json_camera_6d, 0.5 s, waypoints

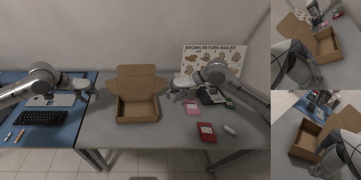R 201 42 645, -7 66 75, -98 -20 8, 19, tips 15 26 134, 17 76 135, 7 47 80, -11 43 71. L -222 49 619, 8 66 75, -93 33 -19, 19, tips 14 -26 134, 17 -76 136, 7 -47 80, -11 -44 71. Base. Head 0 47. Camera 660, 0 -68 -73
{"right": {"position": [0.201, 0.042, 0.645], "rotation": [-0.206, 0.722, -0.660, -0.976, -0.202, 0.084], "gripper": 0.019, "thumb": [0.015, 0.026, 0.134], "index": [0.017, 0.076, 0.135], "middle": [0.007, 0.047, 0.080], "ring": [-0.011, 0.043, 0.071]}, "left": {"position": [-0.222, 0.049, 0.619], "rotation": [0.370, 0.677, -0.636, -0.925, 0.331, -0.186], "gripper": 0.019, "thumb": [0.014, -0.026, 0.134], "index": [0.017, -0.076, 0.136], "middle": [0.007, -0.047, 0.080], "ring": [-0.011, -0.044, 0.071]}, "base": [0.000, 0.000, 0.000], "head": [-0.001, 0.819]}

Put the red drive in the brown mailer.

{"right": {"position": [0.239, 0.037, 0.628], "rotation": [-0.309, 0.697, -0.647, -0.947, -0.285, 0.146], "gripper": 0.018, "thumb": [0.015, 0.026, 0.134], "index": [0.016, 0.076, 0.135], "middle": [0.007, 0.047, 0.080], "ring": [-0.011, 0.043, 0.070]}, "left": {"position": [-0.221, 0.049, 0.621], "rotation": [0.368, 0.676, -0.638, -0.926, 0.328, -0.187], "gripper": 0.020, "thumb": [0.014, -0.026, 0.134], "index": [0.016, -0.076, 0.135], "middle": [0.007, -0.047, 0.080], "ring": [-0.011, -0.044, 0.071]}, "base": [0.000, 0.000, 0.000], "head": [-0.009, 0.819]}
